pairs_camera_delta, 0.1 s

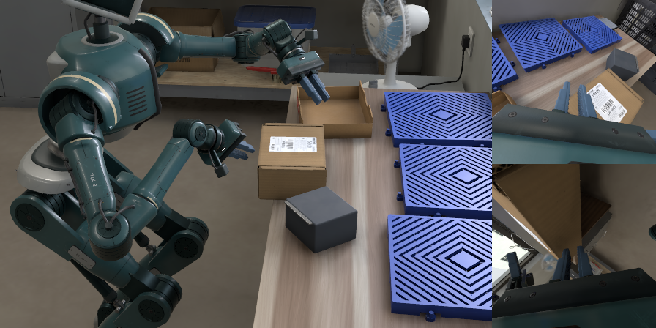R 0 -30 1829, 61 19 77, -65 68 35, 14. L 186 -166 1846, 51 81 -29, -79 31 -53, 16. Base. Camera 948, -2 -87 -50

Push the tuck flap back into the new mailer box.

R: position x=+22 y=+4 z=+3 rotation rx=+0.0 ry=+0.1 rz=-0.1 | L: position x=+0 y=+0 z=+0 | base forward=+0 left=+0 turn_left=+0.0
